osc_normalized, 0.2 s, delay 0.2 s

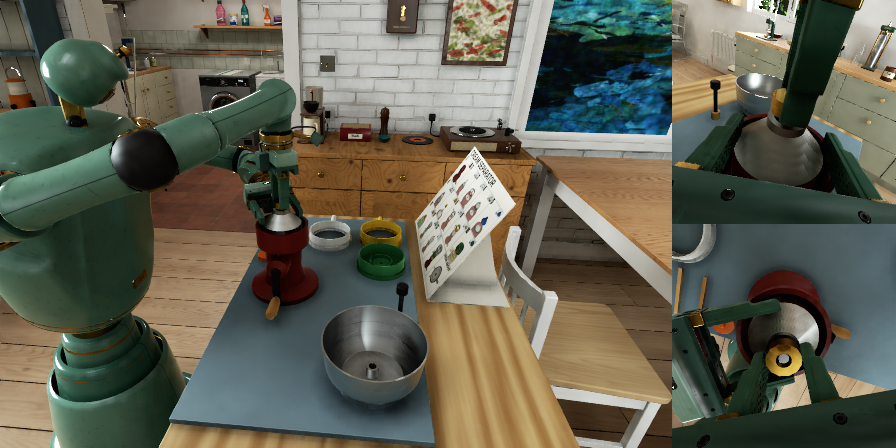R 528 10 240, 0 0 -100, 55 -84 1, 33. L 525 16 201, 50 -85 -16, -86 -51 -1, 79. Base. Camera 720 -783 593, -8 89 -45, 100 9 1

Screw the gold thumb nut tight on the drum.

[0.000, -0.004, -0.002, 0.004, 0.000, -0.631, 0.58, 0.000, 0.000, 0.000, 0.000, 0.000, 0.000, -0.41, 0.000, 0.000, 0.000]
